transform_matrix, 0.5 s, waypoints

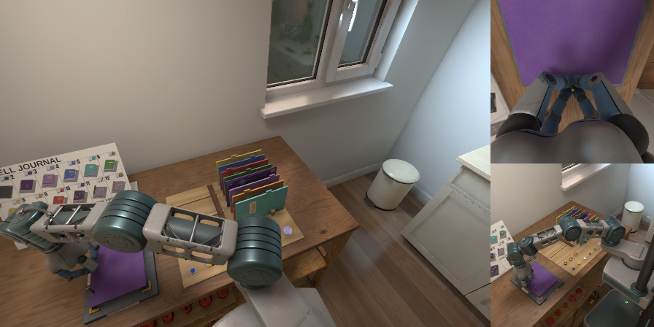R 454 496 80, 1 -9 -100, -75 66 -7, 0, tips 0 -8 156, 10 0 158, 0 10 157, -8 0 158. Base. Camera 18 136 796, 69 -24 -69, -33 -94 0
matrix: -0.666 -0.746 0.007 0.454 -0.743 0.663 -0.093 0.496 0.065 -0.067 -0.996 0.080; gripper: 0.000; thumb: 0.000 -0.008 0.156; index: 0.010 0.000 0.158; middle: 0.000 0.010 0.157; ring: -0.008 0.000 0.158
base: 0.000 0.000 0.000

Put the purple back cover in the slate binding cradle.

matrix: -0.666 -0.746 0.008 0.454 -0.743 0.662 -0.093 0.496 0.064 -0.068 -0.996 0.076; thumb: 0.000 0.014 0.141; index: -0.026 0.000 0.129; middle: 0.000 -0.024 0.130; ring: 0.028 0.000 0.128
